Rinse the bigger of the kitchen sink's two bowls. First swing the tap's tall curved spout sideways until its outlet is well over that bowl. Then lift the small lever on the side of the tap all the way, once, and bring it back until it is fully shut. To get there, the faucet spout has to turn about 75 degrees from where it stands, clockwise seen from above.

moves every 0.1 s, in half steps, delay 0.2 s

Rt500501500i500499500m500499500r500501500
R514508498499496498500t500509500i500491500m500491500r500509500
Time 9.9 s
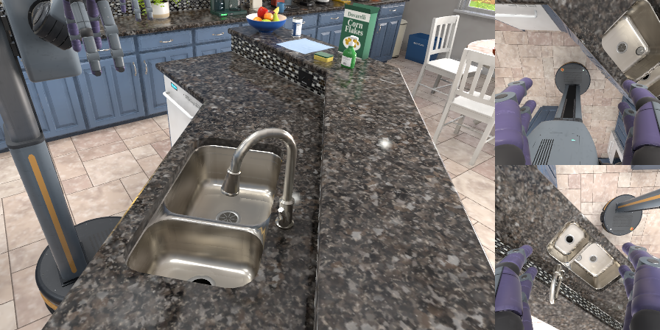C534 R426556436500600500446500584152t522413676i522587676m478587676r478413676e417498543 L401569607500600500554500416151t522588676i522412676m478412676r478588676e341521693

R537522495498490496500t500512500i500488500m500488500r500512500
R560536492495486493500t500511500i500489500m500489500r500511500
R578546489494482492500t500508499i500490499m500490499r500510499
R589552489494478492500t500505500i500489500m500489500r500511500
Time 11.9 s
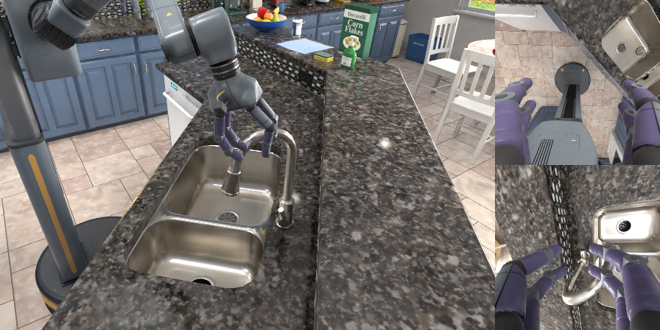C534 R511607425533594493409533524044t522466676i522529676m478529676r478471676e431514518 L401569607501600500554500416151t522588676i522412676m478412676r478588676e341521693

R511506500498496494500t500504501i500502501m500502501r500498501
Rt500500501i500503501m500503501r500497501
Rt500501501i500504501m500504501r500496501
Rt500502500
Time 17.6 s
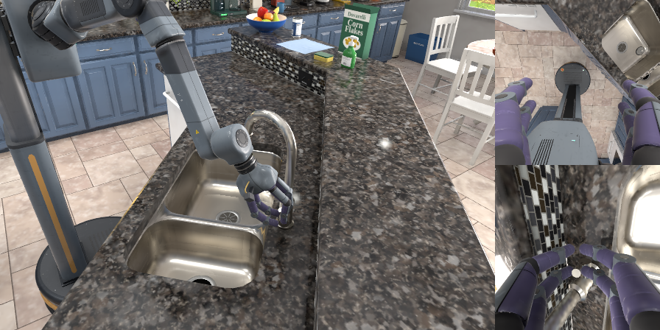C534 R530670440552585489417553517006t522487675i522512674m478515675r478483676e436537495 L401569607500600500554500416151t522588676i522412676m478412676r478588676e341521693

R473510507496500484500t500498501i500502501m500496499r500507498e516500534
R473514507495500483500t500495502i500506502m500501500r500503499e523512540
R474518506496500484500e527524545
R478522505496500484500t500499500i500502501m500497499r500506498
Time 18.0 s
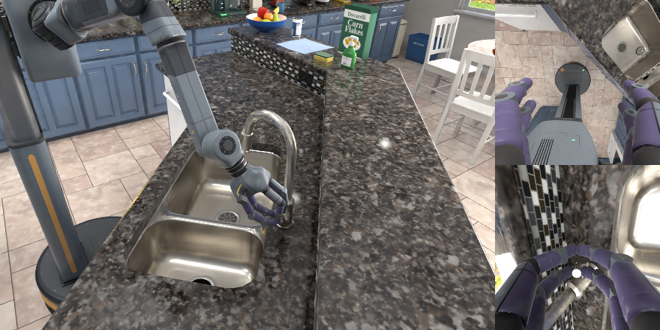C534 R527671440560579489422561516000t522490673i522506672m478514675r478484675e437537498 L401569606500600500554500416151t522588676i522412676m478412676r478588676e341521693

R482524503496500484500t500505498i500494497m500490496r500513495
R483524501496500484500t500509497i500489496m500487495r500517494e521540530
R485524500495500487500t500507497i500490496e519540531
R489522500496500491500i500494497e514534524
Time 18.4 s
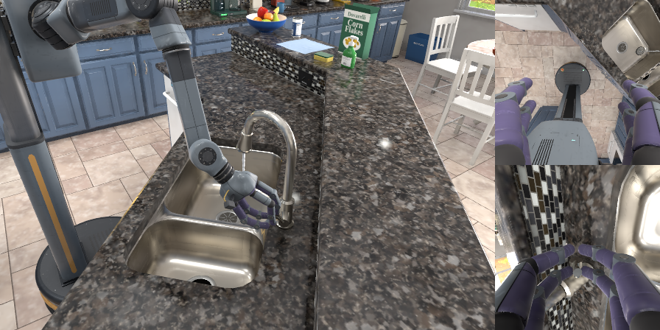C534 R523675442569571487431571515003t522488674i522510674m478514674r478483675e442542506 L401569607500600500554500416151t522588676i522412676m478412676r478588676e341521693

R493518499498500494500t500498501i500502501m500495498r500507498e511530517
Rt500495502i500506502m500499499r500503500
Ri500506502
Rt500499500i500502501m500496498r500506499
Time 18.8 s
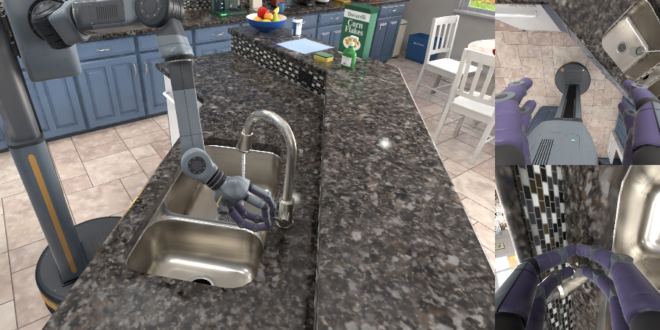C534 R521678442576564485437577513000t522491673i522506672m478515675r478484674e445549511 L401569607501600500554500416151t522588676i522412676m478412676r478588676e341521693

R499508498t500505498i500493498m500489496r500514496
Rt500508496i500489495m500486494r500518493
R499508498t500507497
hold
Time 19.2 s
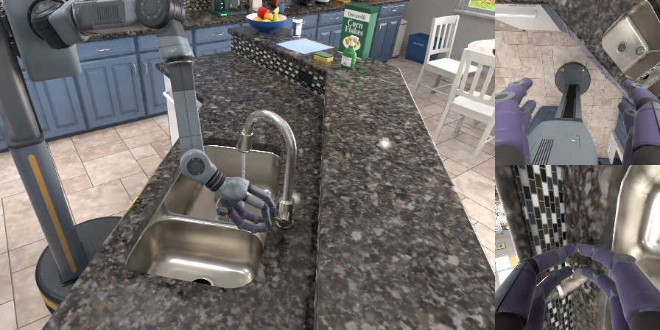C534 R521678442576564485438577513003t522488674i522510674m478515675r478482675e445550511 L401569607500600500554500416151t522588676i522412676m478412676r478588676e341521693

R501504497500500504500t500498501i500503501m500496498r500508498
R503496497501500508500t500495502i500507503m500499500r500505500
R509486496502500514500m500499500
R516478496503500518500t500499500i500501500m500494498r500507498
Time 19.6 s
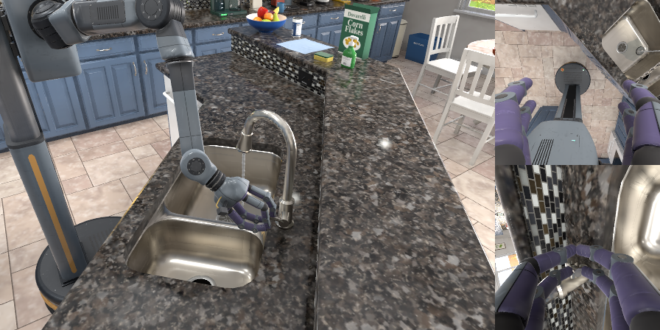C534 R521678442575564485437577513000t522491673i522507672m478514675r478483675e445550511 L401569607500600500554500416151t522588676i522412676m478412676r478588676e341521693

R520474496504500520500t500506498i500492496m500486494r500512495
R522474495504500520500t500508497i500488495m500482493r500514494e483464475
R526476496504500520500e478466462
R528480495506500519500e479476461
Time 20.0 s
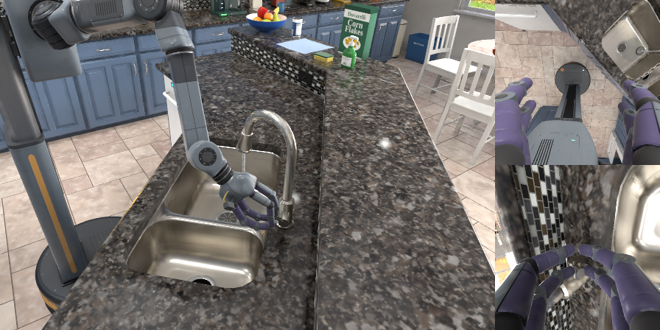C534 R523675441567573487428568514002t522488674i522510673m478518676r478487674e444544510 L401569607500600500554500416151t522588676i522412676m478412676r478588676e341521693

R531482496505500517500t500498501i500503501m500493498r500503499e488492470
R530488494504500516500t500495501i500507502m500497499r500499500
R526492494503500512500t500495501i500507502
R520494496502500510500t500499500i500502501m500493498r500504499
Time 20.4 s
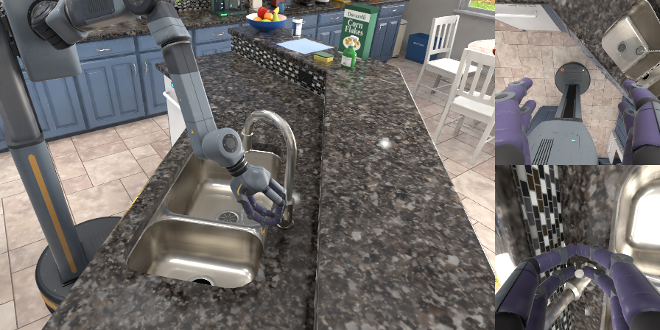C534 R528671440555583489419556516000t522490673i522506672m478517675r478487674e440539503 L401569607501600500554500416151t522588676i522412676m478412676r478588676e341521693

R513496499500500506500t500506498i500492497m500486495r500510496e505510502
R506498500t500509497i500488496m500483494r500513495e500504496
Ri500490496r500512495e498500494
hold
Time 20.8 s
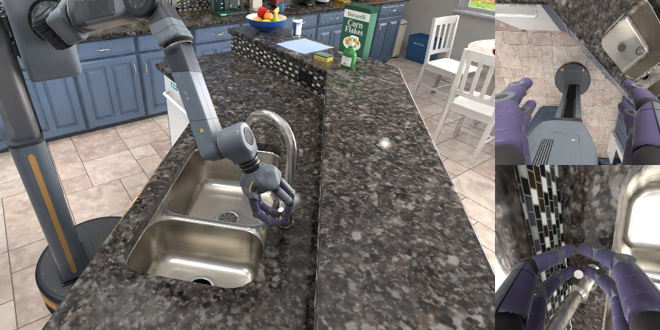C534 R531670439548587490415549517003t522488674i522510673m478518675r478487674e441541503 L401569607500600500554500416151t522588676i522412676m478412676r478588676e341521693

Rt500497501i500504501m500493498r500502499
Rt500495502i500507502m500496499r500499500
hold
Rt500496501i500505502m500496499r500499500
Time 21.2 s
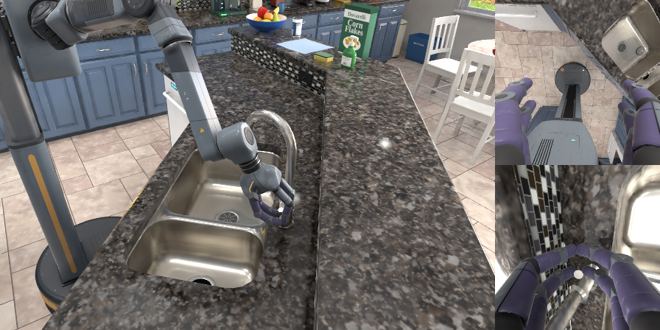C534 R532670439548587490415549517000t522491673i522507672m478517675r478488674e440541502 L401569607500600500554500416151t522588676i522412676m478412676r478588676e341521693

R502500499501502497500t500492501i500509502m500503500r500493501
R498500501500502496500t500482501i500519502m500514500r500482501
Rt500477501i500525501m500520500r500476501
R499498503t500481500m500518500r500480500
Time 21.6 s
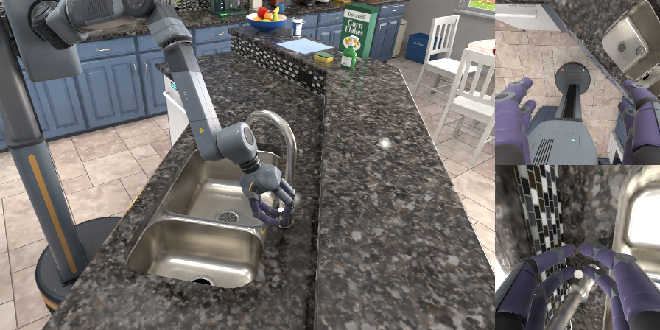C534 R531670439549587490415550517011t522484675i522514675m478519676r478485675e440541502 L401569607500600500554500416151t522588676i522412676m478412676r478588676e341521693

R496494502t500490500i500512500r500488500
R492486501
R482472503
R471456503
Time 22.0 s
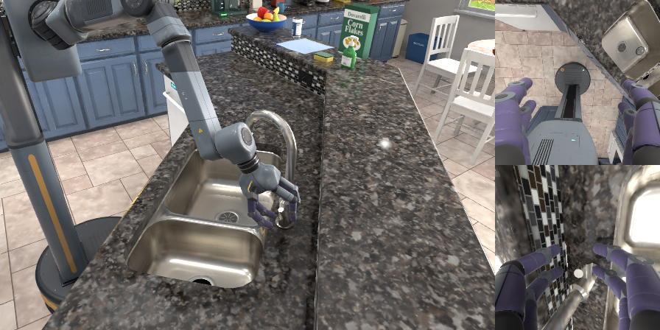C534 R531670440550586490416551518058t522461676i522538676m478538676r478462675e439539501 L401569607500600500554500416151t522588676i522412676m478412676r478588676e341521693

R454436500
R442424496
R434424488
R431432481
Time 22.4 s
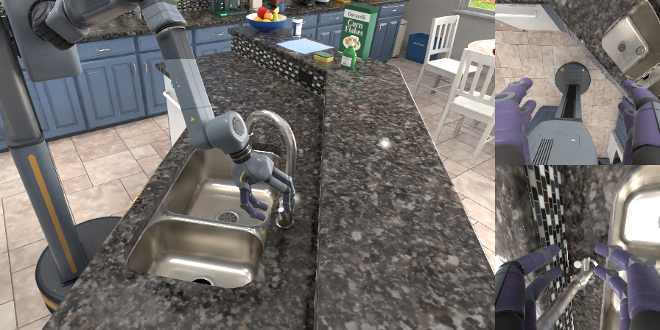C534 R525660440550586490416551517060t522461676i522539676m478539676r478461675e437529504 L401569606500600500554500416151t522588676i522412676m478412676r478588676e341521693

R432444472e472452510
R440458471
R464478482
hold
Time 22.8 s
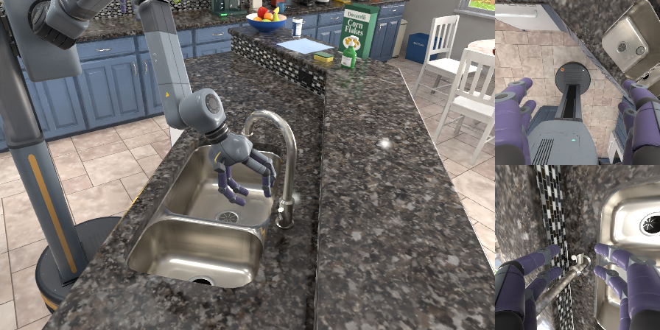C534 R510645436550586489416552518060t522461676i522539676m478539676r478461675e430516508 L401569607500600500554500416151t522588676i522412676m478412676r478588676e341521693

hold
hold
hold
hold
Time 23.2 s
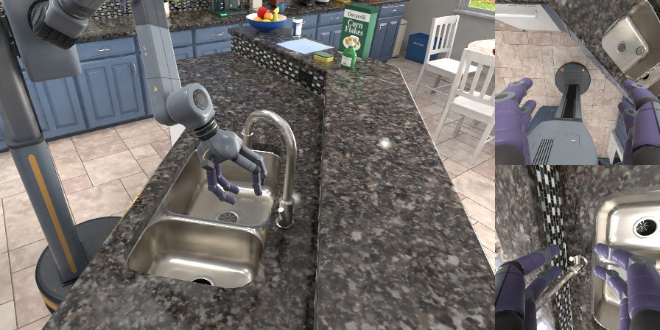C534 R506642433550586490416551518060t522461676i522539676m478539676r478461675e429514509 L401569607500600500554500416151t522588676i522412676m478412676r478588676e341521693

hold
hold
hold
hold
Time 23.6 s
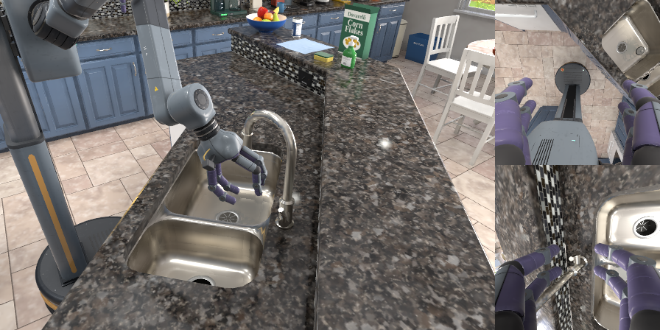C534 R506642433550586490416551518060t522461676i522539676m478539676r478461675e429514509 L401569607500600500554500416151t522588676i522412676m478412676r478588676e341521693

hold
hold
hold
hold
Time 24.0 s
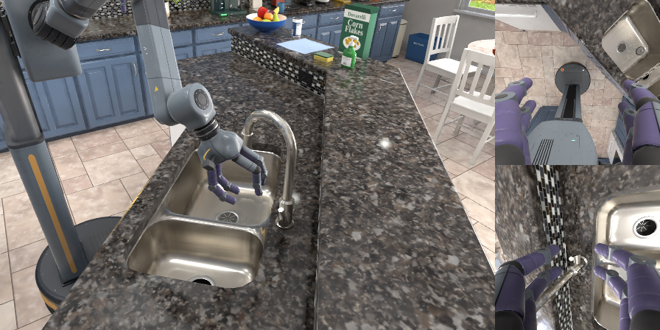C534 R506642433550586490416551518060t522461676i522539676m478539676r478461675e429514509 L401569607500600500554500416151t522588676i522412676m478412676r478588676e341521693

hold
hold
hold
hold
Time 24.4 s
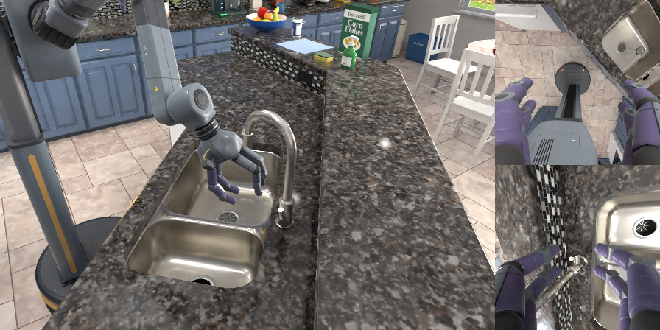C534 R506642433550586490416551518060t522461676i522539676m478539676r478461675e429514509 L401569607500600500554500416151t522588676i522412676m478412676r478588676e341521693

hold
hold
hold
hold
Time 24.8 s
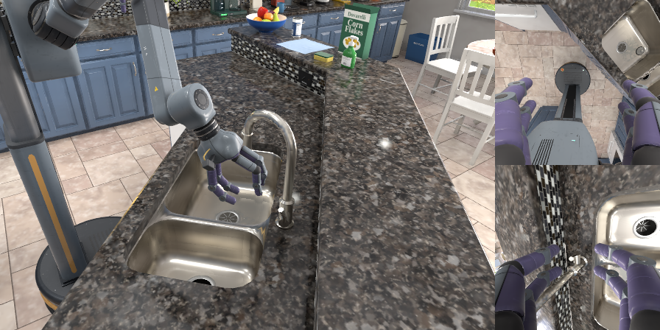C534 R506642433550586490416551518060t522461676i522539676m478539676r478461675e429514509 L401569607500600500554500416151t522588676i522412676m478412676r478588676e341521693

done
